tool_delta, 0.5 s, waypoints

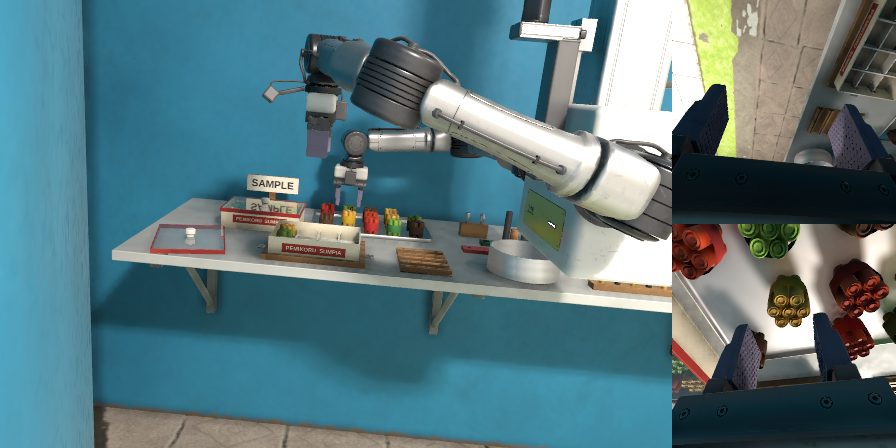R 63 325 1579, -1 100 0, 100 1 -5, 51. L -23 120 1071, 0 100 0, 4 0 100, 94. Base. Camera 407, 2 24 97, 100 -8 0

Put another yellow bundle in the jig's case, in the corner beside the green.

R510506504498500500500 L500500500 B500500500
